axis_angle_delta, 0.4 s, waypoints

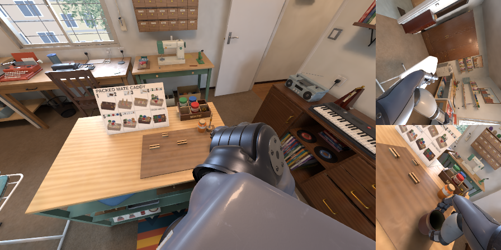R 179 -496 92, 0 0 -100, 90 -44 0, 47, tips 15 15 124, 24 77 125, 6 77 125, -10 40 64, -21 39 57. L 555 337 573, 96 -23 17, -28 -86 42, 96, tips 15 12 123, 21 -106 124, 4 -106 125, -13 -107 122, -28 -104 102. Base. Head -57 47. Camera 94 -66 675, 37 -56 -74, -83 -55 0

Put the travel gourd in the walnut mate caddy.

right position: 0.4 0.1 1.4; gripper: 3.2; thumb: 0.2 2.5 -0.5; index: -0.1 -1.5 -0.2; middle: 0.0 -1.2 -0.2; ring: 0.0 0.0 -0.4; little: 0.1 0.1 -0.2
left position: -0.1 0.0 0.0
base: 0.0 0.0 0.0
